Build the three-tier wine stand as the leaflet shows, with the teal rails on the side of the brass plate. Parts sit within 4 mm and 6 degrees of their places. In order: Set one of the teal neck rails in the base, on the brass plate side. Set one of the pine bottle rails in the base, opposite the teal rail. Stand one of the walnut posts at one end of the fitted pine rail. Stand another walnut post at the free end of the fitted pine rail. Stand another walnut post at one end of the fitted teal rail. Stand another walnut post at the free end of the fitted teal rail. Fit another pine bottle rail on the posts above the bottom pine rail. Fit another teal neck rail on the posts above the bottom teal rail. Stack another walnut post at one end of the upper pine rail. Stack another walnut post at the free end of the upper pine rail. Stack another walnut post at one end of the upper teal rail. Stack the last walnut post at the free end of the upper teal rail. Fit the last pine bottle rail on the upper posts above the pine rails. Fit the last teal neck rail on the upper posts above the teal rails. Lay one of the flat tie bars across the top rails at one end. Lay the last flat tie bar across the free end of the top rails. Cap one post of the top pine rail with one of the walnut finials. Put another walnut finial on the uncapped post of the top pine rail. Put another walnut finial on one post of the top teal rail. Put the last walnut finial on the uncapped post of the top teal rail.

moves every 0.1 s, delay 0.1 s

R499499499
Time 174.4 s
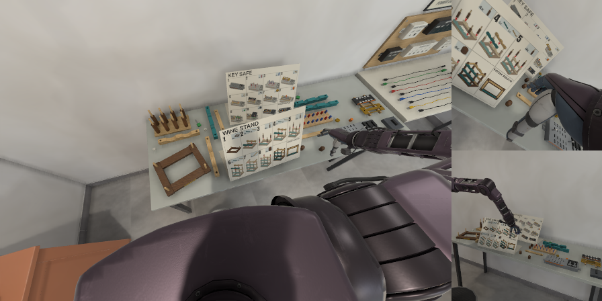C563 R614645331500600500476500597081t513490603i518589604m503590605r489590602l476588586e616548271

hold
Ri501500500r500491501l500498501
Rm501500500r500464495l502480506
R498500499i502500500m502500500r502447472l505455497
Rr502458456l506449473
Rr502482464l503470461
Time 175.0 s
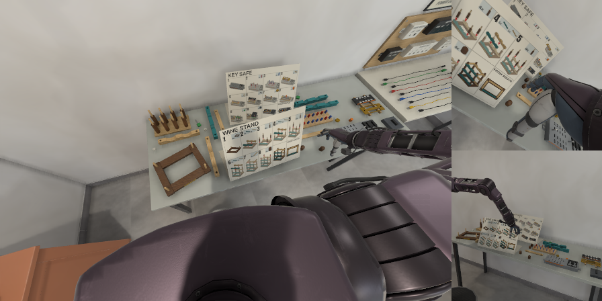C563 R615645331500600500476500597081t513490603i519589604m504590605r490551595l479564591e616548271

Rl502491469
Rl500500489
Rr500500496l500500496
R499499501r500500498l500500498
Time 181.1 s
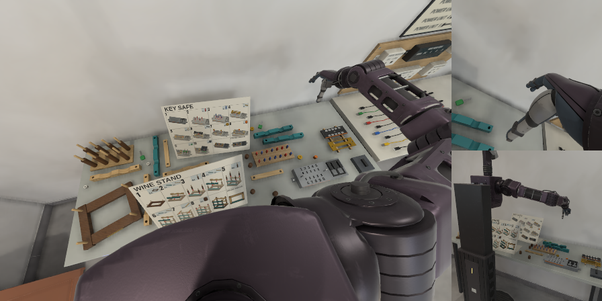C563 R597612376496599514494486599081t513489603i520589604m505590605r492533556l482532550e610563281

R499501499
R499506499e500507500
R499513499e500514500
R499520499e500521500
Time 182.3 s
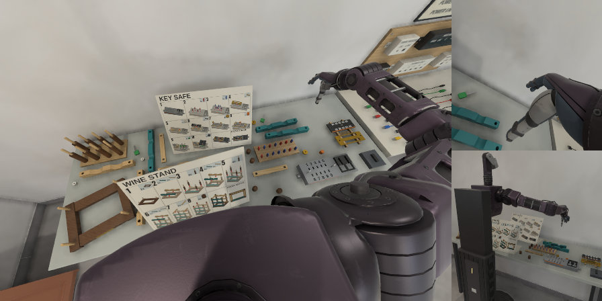C563 R597614376496599514494486599081t513489603i520589604m505590605r492533556l482532550e610564282

R498519500e500521500
R499521499e500522500
R499522499e500522500
R499521499e500522500
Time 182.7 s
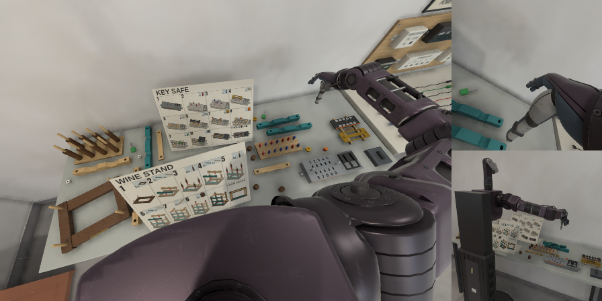C563 R597613376496599514494486599081t513489603i520589604m505590605r492533556l482532550e610564282

R499520499e500522500
R499516500e500521500
R499511500e501515500
R499504499e501506500
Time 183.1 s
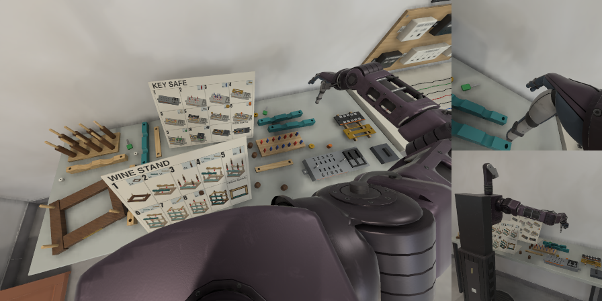C563 R597613376496599514494486599081t513489603i520589604m505590605r492533556l482532550e610564282

R499500499e500502500
hold
hold
hold
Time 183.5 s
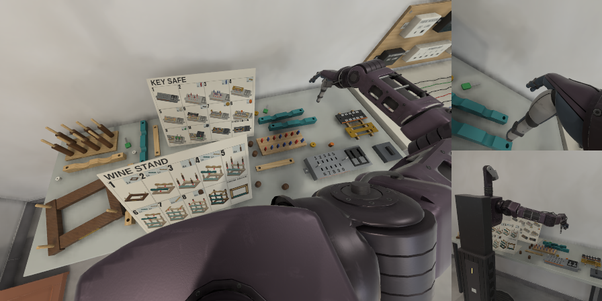C563 R597612376496599514494486599081t513489603i520589604m505590605r492533556l482532550e611563282

R492508501499499500500t500504501i500495501m500495500
R485516503498497499500t500512501i500485501m500488500
R476528505497494499500t500512501m500488500
R471536507495493498500t500512500i500489500m500488500
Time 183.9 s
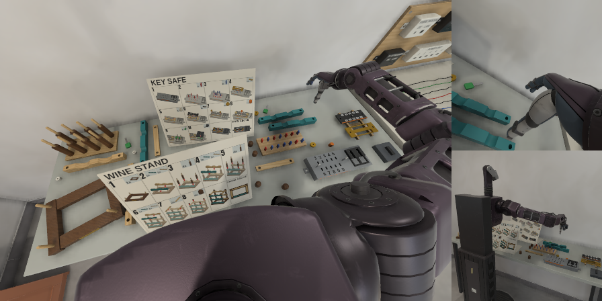C563 R595615377496599513492487599076t513495604i520582606m505584605r492533556l482532550e609566283

R467544507494491498500t500511500i500489500m500488500
R467548507493491497500t500512500i500496500m500488500
R472546506494491497500t500505500i500496500m500495500
R479541504496493497500t500504500i500497500m500496500
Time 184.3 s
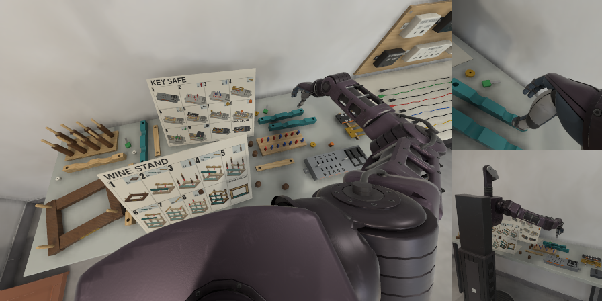C563 R584630379498600505481495598045t513510605i520568606m505568605r492533556l482532550e601576290

R487532502498495498500t500503500r500501499
R493525500t501517497i499491499m500491498r500500498l500501498
R498515499t500506499i500496499m500496499r500500499l500501500
R499509499500500500500t500497500i500501500m500502500
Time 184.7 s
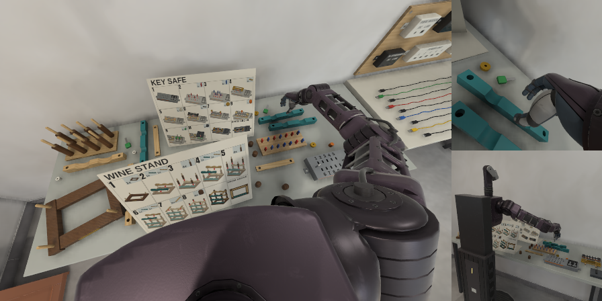C563 R578644380500600500474500597033t513517604i520563605m505562605r492534555l482533550e594583294

Rr500500501
hold
hold
hold
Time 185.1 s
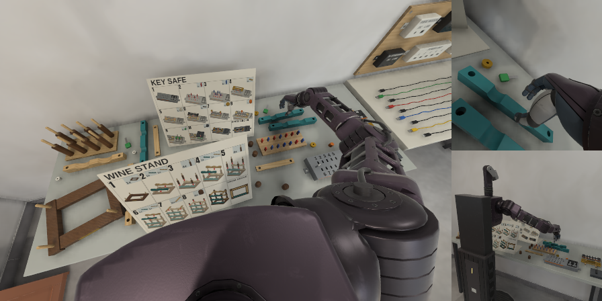C563 R578647380500600500474500596037t513515604i520564605m505564605r492533556l482533550e593584295

hold
R499502499
R499507499
R497516498
R497522497t500501500
R497521497t500506500i500497500m500498500r500500499l501500499
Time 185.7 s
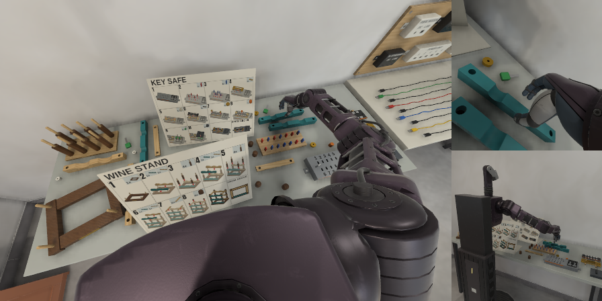C563 R578649380500600500474500597037t513515604i520564605m505564605r492533556l482533550e591585295

R499514498t500502500m500497500r500501500l501499500
R499508500t500505500
R499505500i500496500m500496500
R499503500t500504500i500495500m500496500
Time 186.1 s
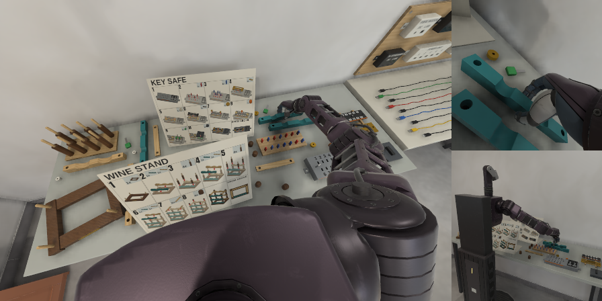C563 R577656380500600500474500596030t513518604i520561605m505562605r492534555l482533550e588588296

R499502499t500503500i500495500m500496500
Rt500503500i500495500m500496500
Rt500504500i500499500m500496500
Rt500499500i500499500m500501500
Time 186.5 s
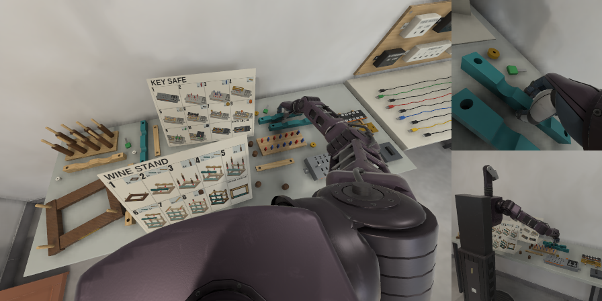C563 R577657380500600500474500597022t513522604i520556606m505557605r492534556l482532550e587589296

Rt500506499i500496499m500498499r500500499l500500499
Rt501512497i499492498m500495498r500500497l500500498
Rt501516495i499491497m500493497
Rr500500498l501500498
Rt501516495i499490497m500493498r500500498l501500498
Rr500500498
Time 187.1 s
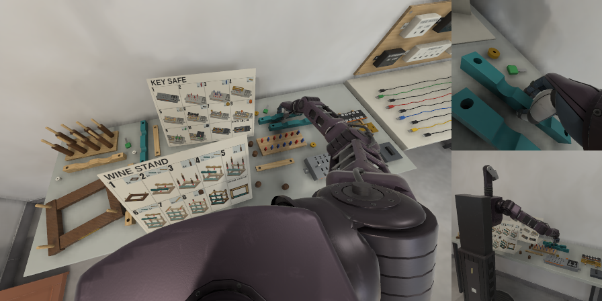C563 R577657380500600500474500597019t513524604i520555605m506556604r492534553l483533548e587589296

Rr500500498l500500498
Rm499493498r500500498l500500498
R499494499
R499486499r500500498l500501498
R498474498500499500500
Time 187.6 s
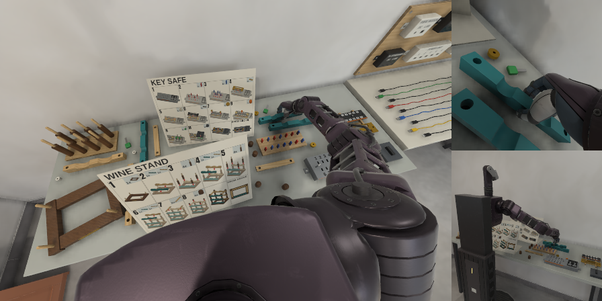C563 R577656380500600500474500597019t513524604i520555605m505556605r492534550l482533545e588589296

R496463496500496500500
R493454494500492500500t502516495r500501499l500501499
R489448492499489500500e521474495
R484444491499489500500
